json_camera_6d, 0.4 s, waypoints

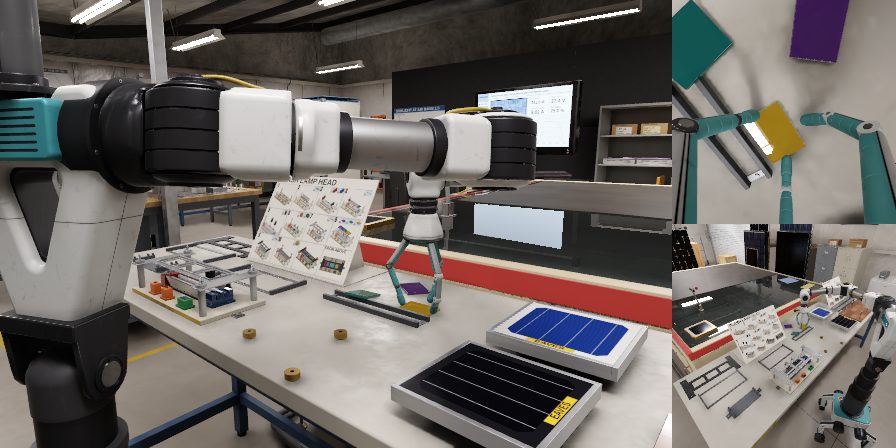R 192 174 1028, 2 98 18, 97 3 -25, 65, tips 0 -42 199, 27 15 198, -36 25 199. Base. Camera 374, -2 -98 -18
{"arm": {"position": [0.192, 0.174, 1.028], "rotation": [0.253, -0.177, 0.951, 0.967, 0.027, -0.253], "gripper": 0.065, "thumb": [0.000, -0.042, 0.199], "index": [0.027, 0.015, 0.198], "middle": [-0.036, 0.025, 0.199]}, "base": [0.000, 0.000, 0.000]}

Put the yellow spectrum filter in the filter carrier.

{"arm": {"position": [0.206, 0.173, 1.041], "rotation": [0.254, -0.177, 0.951, 0.967, 0.026, -0.254], "gripper": 0.050, "thumb": [0.000, -0.034, 0.198], "index": [0.026, 0.015, 0.197], "middle": [-0.027, 0.015, 0.198]}, "base": [0.000, 0.000, 0.000]}
